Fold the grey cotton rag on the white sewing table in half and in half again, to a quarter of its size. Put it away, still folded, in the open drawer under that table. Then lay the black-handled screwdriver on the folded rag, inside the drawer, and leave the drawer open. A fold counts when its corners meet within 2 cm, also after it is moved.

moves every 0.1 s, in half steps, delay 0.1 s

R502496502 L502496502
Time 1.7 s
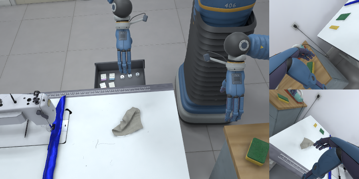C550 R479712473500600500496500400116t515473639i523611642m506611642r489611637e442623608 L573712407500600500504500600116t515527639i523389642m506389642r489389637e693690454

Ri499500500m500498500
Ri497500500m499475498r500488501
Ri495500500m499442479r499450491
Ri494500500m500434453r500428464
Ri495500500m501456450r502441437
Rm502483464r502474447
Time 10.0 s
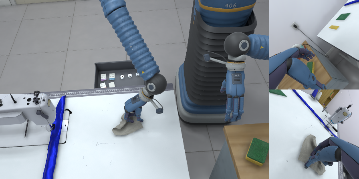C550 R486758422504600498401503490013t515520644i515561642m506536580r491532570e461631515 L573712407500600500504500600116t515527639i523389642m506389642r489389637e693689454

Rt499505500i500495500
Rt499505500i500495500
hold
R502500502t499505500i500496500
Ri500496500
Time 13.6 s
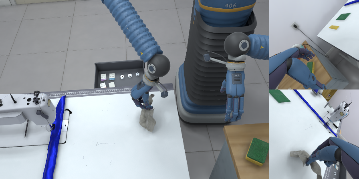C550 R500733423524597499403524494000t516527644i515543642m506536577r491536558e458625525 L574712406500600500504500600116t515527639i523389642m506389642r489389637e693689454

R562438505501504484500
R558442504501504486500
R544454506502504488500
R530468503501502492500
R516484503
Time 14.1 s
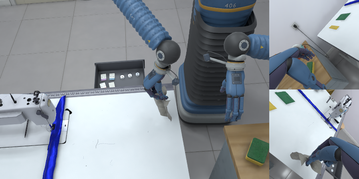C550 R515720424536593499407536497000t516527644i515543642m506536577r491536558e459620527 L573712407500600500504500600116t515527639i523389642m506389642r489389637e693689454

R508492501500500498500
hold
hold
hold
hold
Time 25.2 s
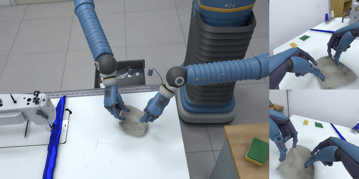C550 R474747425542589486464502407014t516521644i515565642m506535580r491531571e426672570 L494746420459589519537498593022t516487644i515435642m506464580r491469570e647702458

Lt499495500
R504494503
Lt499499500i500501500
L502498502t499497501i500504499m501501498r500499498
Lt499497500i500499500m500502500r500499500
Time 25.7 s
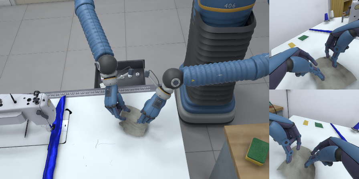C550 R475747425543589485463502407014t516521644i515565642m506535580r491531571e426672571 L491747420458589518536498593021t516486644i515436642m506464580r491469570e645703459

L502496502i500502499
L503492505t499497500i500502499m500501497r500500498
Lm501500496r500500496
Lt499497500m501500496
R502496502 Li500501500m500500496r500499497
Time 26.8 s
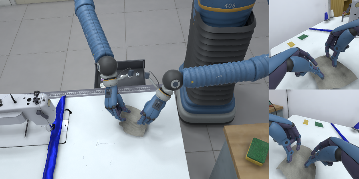C550 R474750425543589485463502407014t516521644i515565642m506535580r491531571e426672570 L491750420458589518536498593018t516482644i515435642m506464579r491469570e645705459

R502526502 L502530502e488518508
R500516500e503496482 L502518502
R496506499e503498484 L502504502
R489502496e502498486
R481496491
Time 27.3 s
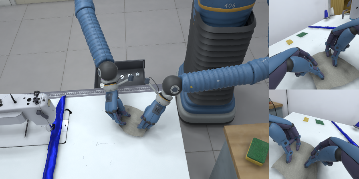C550 R474757424543589485463502407014t516521644i515565642m506535580r491531571e427672568 L491758420458589518536498593018t516483645i515435642m506464579r491469570e644708460

R477498490
R477498490
R481498493t498497500m501500500 Lt498499500
R487500496 L502494502
R491500496 Lt498498500
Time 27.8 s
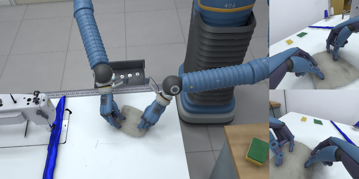C550 R468758421543589485463502407015t516520644i515565642m506535580r491531571e427671566 L491758420458589518536498593018t516483645i515435642m506464579r491469570e644708460

R489500496 L502494502
R485498495 Lt499499500
R481498493
R481498493t497499500
R483498495 L502496500
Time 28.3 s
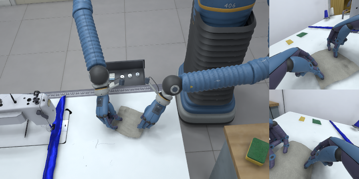C550 R464758419543589485463502407016t517518645i515564642m506534580r491531571e427671565 L491758420458589518536498593018t516483645i515435642m506464579r491469570e644708460

R487498496i500502501 L504498501
R492498499t496499500 L504500503
R494498499
R492500499i499502500
R494500499t495500499i499502500
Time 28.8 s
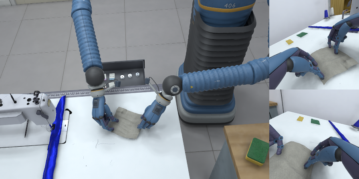C550 R460758418543589485463502407016t516518645i515564642m506534580r491531571e428670564 L491758420458589518536498593018t516482645i515435642m506464579r491469570e644709460

hold
Lt497500499
Ri500503501
Li499500500
Rt495499500
R501490504t494498499 L502490502
R503478505 L500476500t497501499
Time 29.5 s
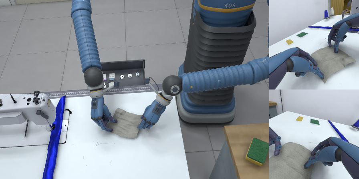C550 R459758417543589485463502407016t516518644i515565642m506534580r491531571e428670563 L491758420458589518536498593017t516481644i515435642m506464579r491469570e644709460

R506466513502496502500i500499500 L492464497498498500500
R512460526502492502500t499499500 L481460491498496500500t499501500
R512466535502492502500t500499500 L476468486498494498500i501500500
R512480535502494502500t500499500 L477480484498492498500e451484514
R510488524 L481488491e461492513
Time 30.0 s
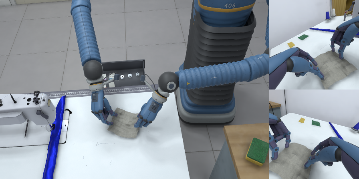C550 R460751423542590487467502405016t516519644i515566643m506534580r491531571e426672569 L487751417459590516533498594018t515483644i515435642m506465579r491469570e640705461

R506492511500498500500 Le476498508
Lt499499500
Rt499499499m500500501
R502496502 L502494502
L502496502
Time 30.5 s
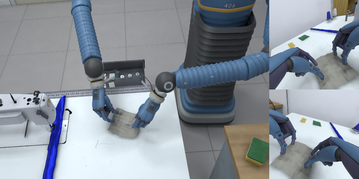C550 R461750424542590488469502405015t516519644i515566643m506534581r491531571e426675572 L485750416459590515532499595018t515483644i516435642m506465579r491469570e636703461

hold
R502496502
R501496504m500500501
R501496504
hold
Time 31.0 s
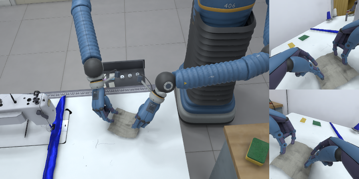C550 R460750425542590488469502405015t517520644i515566643m506534581r491531571e426675573 L485750416459590515532499595018t516483644i516435642m506465579r491469570e636703461

hold
R506504501500498500500 L499504504500498500500
R508514499 L499514506502496500500
R507520497498498500500 L499522506
R506520499 L500522502
R504518501 L500518502
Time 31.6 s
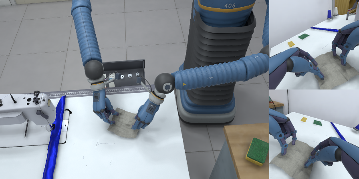C550 R461754424542590488470502405015t517520644i515566643m506534581r491531571e426674571 L485754417458590515530498595018t516483644i516435642m506465579r491469570e636705462

R504514503 L502514502
L504506503
R504498503
Ri500499499
hold
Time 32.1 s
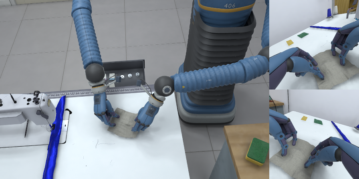C550 R461758424542590488470502405015t517520644i515566643m506534581r491531571e426674570 L485757417458590515530498595018t516483644i516435642m506465579r491469570e635707462

R502496502
Rt498497500m501500500
hold
Rt497497500
hold
Rt496498500
hold
Rt496497499
hold
R504498503t495498499 L500498502
R506500503 L500500502
R506502503 L500502502
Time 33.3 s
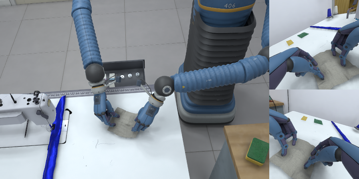C550 R461758424543590488470502405016t516518644i515565642m506534581r491531571e426674569 L484757417458590515530498595018t516483644i516435642m506465579r491469570e635707462

Rt495498499m500501500 L500502502
R504502503t494498499
Li499500500
hold
R502502502500500502500 Lt498498500
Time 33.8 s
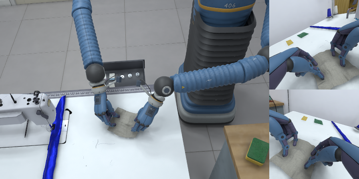C550 R462758424543590488470502405016t515518644i515565642m506534581r491531571e426673569 L484758417458590515530498595018t516483644i515435642m506465580r491469570e635708463

hold
R504502503
Li500499501
Rt498503500i500498501 Lt499496500i500502501
Rt499505500i500496501 Lt499495500i500504500
Ri500495500 L502502502t499495500i500505500
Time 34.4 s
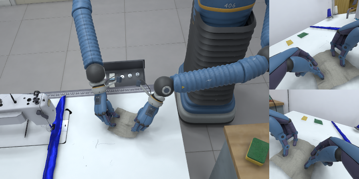C550 R462758424542590488470502405015t515519644i515564642m506534581r491531571e427673569 L484758417458590515530498595017t516482644i515436642m506465579r491469570e634708463

Rt499505500i500494500 Lt499495500i500505500
Rt499505500i500494500 Lt499495500i500505500
Rt499505500i500495500 Li500505500
Rt498505500i499495500 L502502502t498495500i499505500
R504504503t498505500i499495500 Lt498495500i499504500
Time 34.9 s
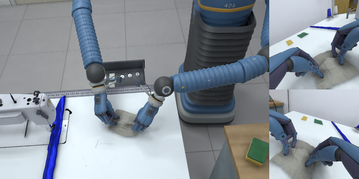C550 R462758424542590488470501405006t517524644i516556642m506535580r491531571e427673569 L484758417458590515530498595010t517478645i516443642m506464579r491469570e634708463

Ri499495500 Li499505500
Rt498505500i500495500 L502504502t498495500i500505500
Ri500495500 Li500505500
Ri500495500 Li500504500
R501502504t498504499i500495500 L502502502t498495499i500504500
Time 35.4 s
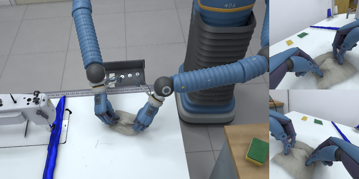C550 R462758424542590488470501405000t517527644i515548642m506535580r491531571e427673569 L484758417458590515530498595003t517476645i515451642m506464580r491469570e634708463

Ri500495500 Li500504500
R503504505t498505500i500495500 Lt498495500i500504501
Rt498505500 Lt498495499i500504500
R503504505i501494497m500499499r500500499 Li500504500
Rt499512500i502490495m500499496r500500496 L501504504t498500500i500502499
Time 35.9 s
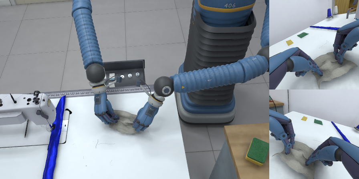C550 R462758424542590488470501405000t517528644i515544643m506535580r491531571e427673569 L484758417458590515530498595000t516472644i515456643m506464580r491469570e634708463

Rt499517499i503486493m500500496 Lt499494500i501507497m500501500r500500499
Rm500500496r500500496 Lt499488500i502512495m501501496r500499497
Rt499516499m500500496r500501496 Lt500484499i503515493m501500496r500500496
Rm500500496 L504502503t499484499m500500496r500500496
Rm501500496r500501497 Lm500500496r500499496
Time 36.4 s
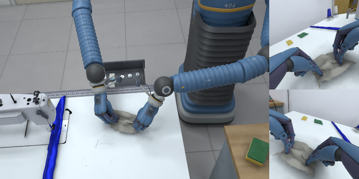C550 R462758424542590488470501405000t517528644i517543643m506536576r491532564e427673569 L484758417458590515530498595000t517473644i516457643m507464578r491469567e634708463

Rm501500496r500501497 L502502502m500500496r500499496
Rr500501497 Lm500500496r500499497
Rm500500496r500501497 Lr500499497
Rr500501497 Lm500500496r500499497
Rm500500496r500501498 Lr500499497
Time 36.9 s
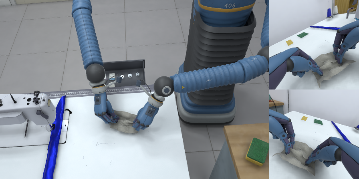C550 R462758424542590488470501405000t517528644i517543643m506536573r491534560e427673569 L484758417458590515530498595000t517473644i517457643m506464574r491467561e635708463

Rm500500496r500502499 Lm501500496r500499498
R504494503 L502494502m501500496r500498498
R504480503m500500496 L502476502
R503460505 L503454505m500500496
R503438507t498511499i500490495m501501496r500500499 L505434505t498489500i500510495e492470499
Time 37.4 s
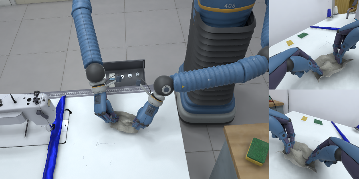C550 R462756424542590488470502405000t517529644i517543643m506536570r491536558e426673569 L484755417458590515530498595000t517472644i517456643m507464572r491464558e635707463

R507434516502498500500t498507500i499494497r499500500 L511434518502498500500t498493500i500507497e499466496
R513438527504496499500m500500498r500499501 L518440536506496499500m500500497r500500501e507474495
R522456545511494498500m500499499r500499502 L529460556513492498500r500501502e516486493
R533474565517490497500 L535478577517490497500m500500498e526466488
R541488578521486498500t499508500i501492497m500499499 L541494591519488497500t499492500e528472489
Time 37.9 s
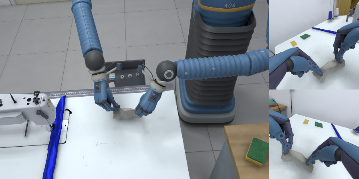C550 R465742431543590494473507404000t516528644i515543643m506536569r491535559e425677577 L488742426458589519526492596000t516473644i515456643m506464570r491465559e639699460

R544494583523484498500t500510500i502491496 L544498595521488496500t499490500i502509496m501500497e526494492
R544500585523486498500t499511499i502490495m500500498r500500499 L544500595521488496500t499489500i502511495r500499499e525510494
R544502585523486496500t499513499i502489494m501501497r500501499 L544502595521488496500t499487499i502512494m500500496e521518496
R544500585521486496500t499514499i502488494 L542502595521488496500t499486499i502513493e519520497
R544498585521486498500t500516499i503486493r500501499 L542500597521488496500t499484499i502514493r500500499e516520499
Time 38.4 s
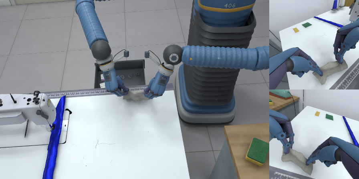C550 R476742454545588517486526404000t516529644i515543642m507537569r491535559e425688587 L499742451458586529514474596000t517472644i516456643m506464569r491464559e649697457

R544502585523486498500 L543502597521488496500e512522500
R544502585523484496500t499515499 L543502597521488496500e514524501
R542502581521486496500 L542502595521488498500e511498498
R541502576521488498500 L539502588521488498500e511476496
R533500563516490499500 L534500573517490497500e507484497
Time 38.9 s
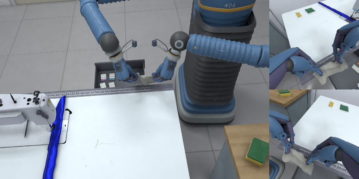C550 R487743477544582538498543410000t516530644i519542642m507537568r491536558e425699595 L510743477455581539502457590000t516472644i515456643m506463568r491465558e656699456

R524498545513492498500 L525500553513494496500e500504500
R515500527509494497500t500512500i499489495m500500497 L515500531509498497500e496510501
R506498511t499508500i498493497 L506498513t499489499i502511495m501500497
Rt500506500i499494497m500499499r500499501 Lt499493500i501507497m501500498
R502496502i500494497 L502496502500500500500m500500499r500500501
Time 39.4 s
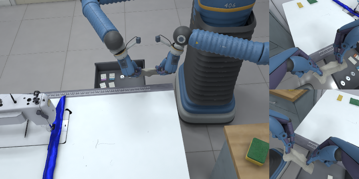C550 R491743486542578547503550414000t515530644i516542642m506537568r491536558e426702597 L514743487455578543497450587000t516472644i515456643m507463568r491465558e658697455

Rm500499500r500499502 L502496502m500501500r500501502
hold
Rm501499500
hold
R502496500
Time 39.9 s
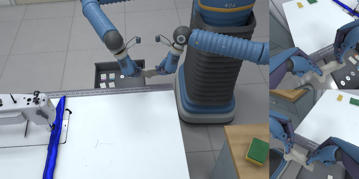C550 R491743486542578547503550414000t516529644i516542642m507536569r491535560e426702597 L514743487455578543497450587000t516472644i515456643m507464569r491466560e658697455

hold
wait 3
Lr500500501
hold
hold
R502512498502500500500 L502512498
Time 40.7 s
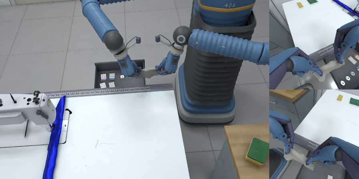C550 R491743486542578547503550414000t516529644i516542642m507536569r491535560e426702597 L514743487455578543497450587000t516472644i515456643m507464569r491465561e658698455

R501530494 L503530492502500500500
R501544486504500501500 L505546485506500501500
R502548478504500501500 L504548476506500501500
R504534464504500501500 L505534462504498501500e506526503
R503516452t499508500i501493497 L505516452e506512501
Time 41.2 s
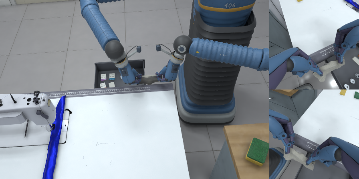C550 R491753482542576549503553415000t516529644i516542642m507536569r491535560e425696592 L515753482455576546497447585000t516472644i515456643m507464569r491465561e660704456

R504504444t499510499i501492496m500500498r500500499 L504504444502500500500e508502499
R504500444500502500500t499511499i502491495 L504500442
R504498444t499510499i501492496r500501498 L504498442
R502496441t499508500i501494497m500500498e514436423 L504498442
R504496442502500502500t499506500i501495498m500500499r500501500 L504498442502500502500
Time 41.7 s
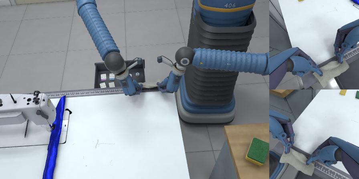C550 R492755466542575550503554416000t516530644i515541642m507537568r491535558e426675574 L515755467455576547497446584000t516472644i515456643m507464569r491465561e663705456

R504498444r500499501 L504496442
R504500444m500499500r500499502 L506500444502498500500
R504498444500500500500 L504498444
R502496454 L502496454500500500500e490498498
R502496464500502500500 L502496466
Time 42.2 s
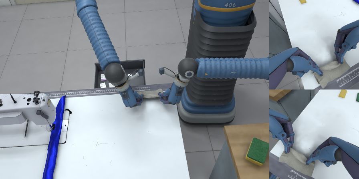C550 R492756450542575552503556417000t516530644i516542642m506536569r491535560e431661555 L516756451454575548497444583000t516472644i515456643m507464569r491465561e664706456

R501496482m501499500 L501496482
hold
hold
L504496503
hold
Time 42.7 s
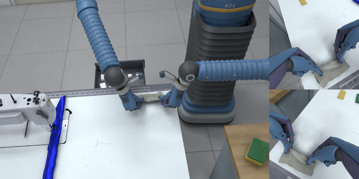C550 R492755447542575551502556417000t516530644i516542642m507536569r491535560e433660550 L516756448454575548497444583000t516472644i515456643m507464569r491465561e664705455

R502496500
hold
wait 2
Rt498504500i500498499m500499501r500499501 Lt499495500i501505498m500501501
Rt498494501i499512501m500498504r500498505 Lt498501500i500494499m500502504r500502504
Rt499483500i499526501m500500506r500497508 Lt498509500i499482500m500500506r500503508
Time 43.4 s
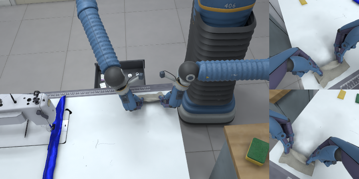C550 R492756447542575551502556417000t516529644i516542642m507536569r491535560e433660550 L516756448454575548497444583000t516473644i515456643m506464569r491465561e664705455

Rt498480499i498529500m500501506r500498508 Lt498512500i499478500m500500506r500503508
Rt498485499i500520500m500501506r500499506 Li500484500m500500506r500501506
Ri500512500m500500503 Lm500499505
Ri501511501m500500503r500500501 Li500497500m500500503
R502500502i500511501 Li500497501m500500503
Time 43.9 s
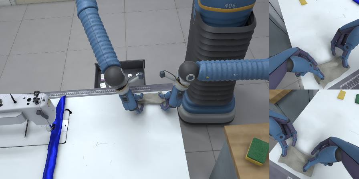C550 R492755447542575551502556417027t516510644i515567641m506536576r491531571e433660550 L516755448454575548497444583019t516484645i515435642m506465576r491469571e664705455

Ri500512502
Ri499512502m500499502
Ri499513502 Li500496501m501500503
Ri499514502
Ri499515502m500499502
Li500495501
R503494496i498516502 L501492494i499495501
R503484484i498517503 L503480484
R503468484495508505500i498515502 L511460482
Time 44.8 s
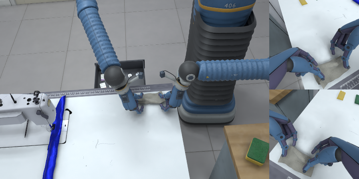C550 R492754446542575551502555417030t515508644i516572641m506535579r491531571e433660550 L516755447454575548497445583021t516484645i515433642m506465578r491469571e664705455

R503452494479522513500 L526434490i500501500
R506448511472536521500i500501500 L546416502498502500500i500503500e534458492
R516456525475548526500i501490499 L565410512492506499500e554448491
R523470529485558528500i501488499 L590420508484514497500e574450493
R523484529495564530500 L615440506474522495500e598454497
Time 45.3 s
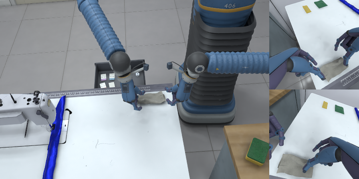C550 R493746445541587528474540412036t515508644i514583643m506535579r491531571e430658562 L525739445455576547498447585021t516484645i515433643m506465578r491469571e673696454

R523494529501568531500 L628452503467526494500e611456504
R525498531501568529500i500499500e527438452 L631454505465528494500e616456509
R527500533501568529500e538432434 L630454509465528494500e617458517
R527502533503568529500e550424413 L630458509465528494500e620464524
R527502531503566529500e563422398 L631456507465528492500e623466530
